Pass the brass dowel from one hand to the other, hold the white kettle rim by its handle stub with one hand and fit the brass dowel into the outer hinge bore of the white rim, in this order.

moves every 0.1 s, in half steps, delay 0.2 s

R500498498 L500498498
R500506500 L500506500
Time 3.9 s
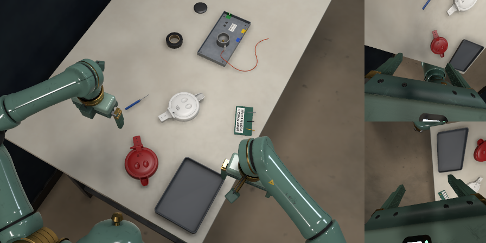C565 R530771328500600500408500540110e570732269 L432771378500600500592500460110e369738351

R500520502e503518506 L500520502e500504498
R501538504498500500500e508534509 L501538504e498514498
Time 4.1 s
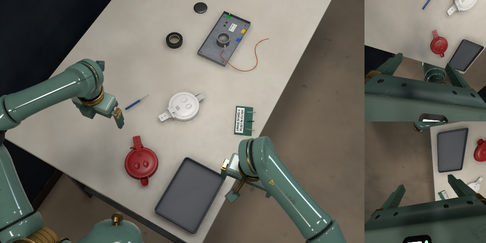C565 R530771328500600500408500540110e571732269 L432772378500600500592500460110e369738351

R503550504e512546510 L501550504498500500500e496528503
R500554502e516552509 L500554502e495536507
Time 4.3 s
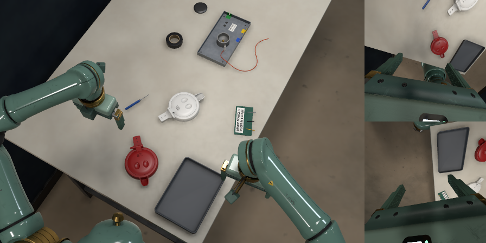C565 R530776328500600500408500540110e571736270 L432776378500600500592500460110e369740351

R500548498e516550509 L500550498e495538507
R497544496e514546510 L499544496e495536507
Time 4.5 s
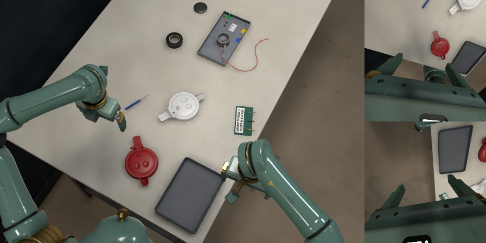C565 R531782328499600499408500540110e573741271 L432782379500600499592500460110e368744352

R497538496e512542508 L498536498e495532505
R500534498e512542508 L497534496e497532505
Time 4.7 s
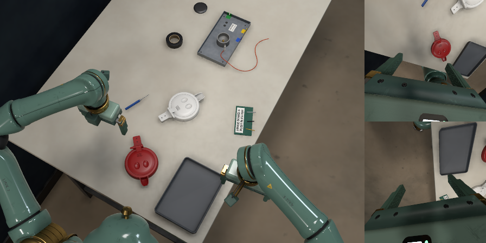C565 R531787328500600499408500540110e574746272 L432787379500600500592500460110e367748352

R499526496e512540508 L497526494e496526501
R497512494502500500500e507526505 L499512494502500500500e497512496
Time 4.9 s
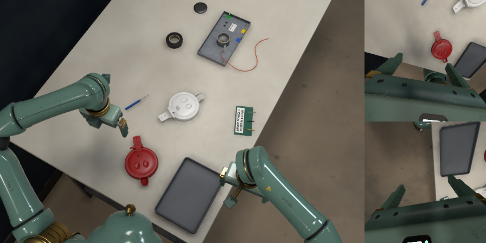C565 R531791328500600499408500540110e576751273 L432791378500600500592500460110e367751353

Le499498494
L497496496
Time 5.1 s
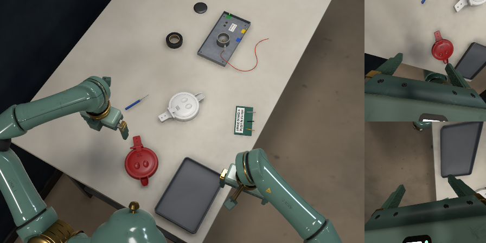C565 R531792328500600500408500540110e576754273 L432793378500600500592500460110e366753352

hold
L500502500
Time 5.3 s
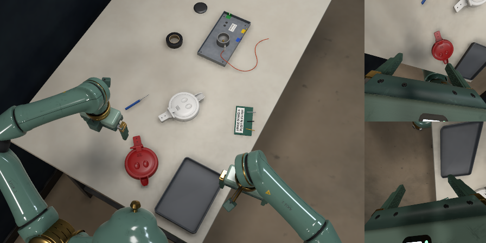C565 R530792327500600501408500540110e576754273 L432792378500600501592500460110e366752352

hold
Le501492496
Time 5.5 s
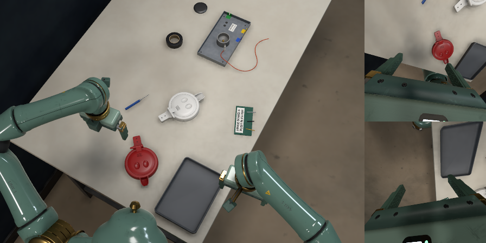C565 R530792328500600500408500540110e576754273 L432792378500600501592500460110e366752352

Le502478486
Le503470479
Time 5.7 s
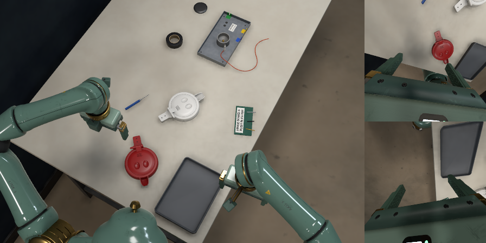C565 R530792327500600500408500540110e576754273 L432793378500600500592500460110e366751352

Le507468479
hold
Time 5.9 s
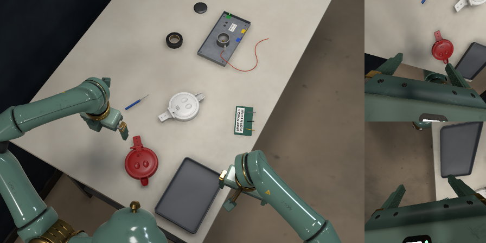C565 R530792327500600500408500540110e576754273 L432793378500600500592500460110e367748349

hold
hold
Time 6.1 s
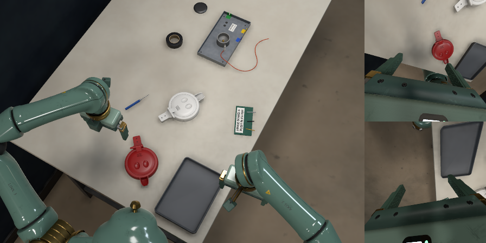C565 R530792327500600500408500540110e576754273 L432792378500600500592500460110e367746348

R498500500495508505496 L519504503504506497496
R496500501488514512490 L542510507507512495488e522514525
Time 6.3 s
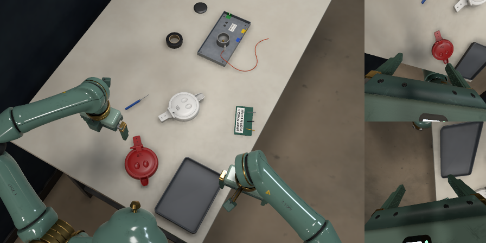C565 R530792328500600500408500540110e576754273 L432792378500600500592500460110e367746348

R494502501483520517500 L569518511511522492500e534534545
R492502501479524518495 L588522516512528490493e546546555
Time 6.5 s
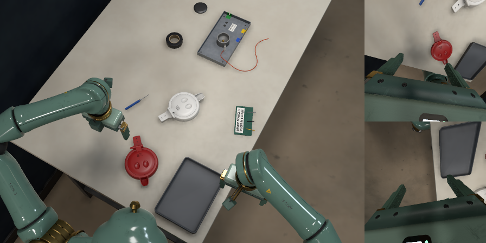C565 R530792328496600496410498545100e576755274 L436793379502600503590500456098e369747350

R492502501479524520500 L598524516514530487500e555540549
R492502501479524520494 L602524515516530485492e557530539
